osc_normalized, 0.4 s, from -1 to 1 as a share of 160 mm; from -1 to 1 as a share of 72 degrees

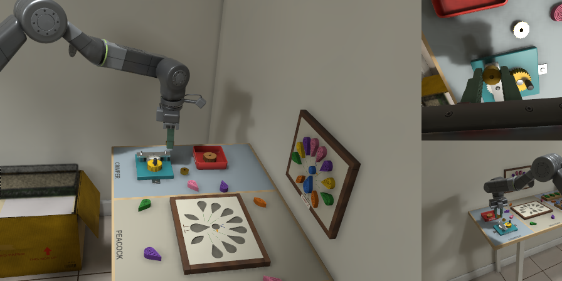R 645 365 81, 0 0 -100, 13 -99 0, 25. Camera 771 -696 680, 0 88 -48, 99 5 10

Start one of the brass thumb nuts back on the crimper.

[-0.065, -0.021, -0.049, 0.000, -0.001, 0.006, 0.77]
